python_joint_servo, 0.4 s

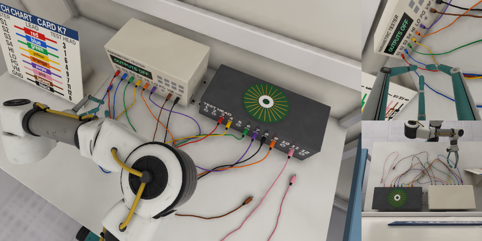R joints 116 9 -99 111 -124 81 98, 575 141 92, 74 13 -66, -65 -13 -75, 28, tips 0 -20 199, 18 9 199, -18 10 199. Torso joints 254. Base. Camera 386 -288 724, 40 21 -89, 47 -88 0
arm.servo_j([2.033, 0.150, -1.736, 1.937, -2.156, 1.413, 1.712])
arm.gripper.move(0.028)
arm.move_thumb(0.000, -0.020, 0.199)
arm.move_index(0.018, 0.009, 0.199)
arm.move_middle(-0.018, 0.010, 0.199)
torso.move(0.254)
base.move(0.000, 0.000, 0.000)

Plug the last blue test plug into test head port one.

arm.servo_j([1.984, 0.066, -1.758, 1.939, -2.195, 1.402, 1.758])
arm.move_index(0.018, 0.010, 0.199)
